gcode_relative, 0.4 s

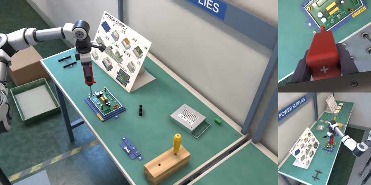R 678 167 207, 0 0 -100, -29 -96 0, 42. Base. Camera 374 -879 1094, 35 62 -70, 87 -49 0

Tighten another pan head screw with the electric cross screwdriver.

G91 G1 X2.8 Y-0.9 Z0.0 A0.0 B0.0 C0.0 S31.8
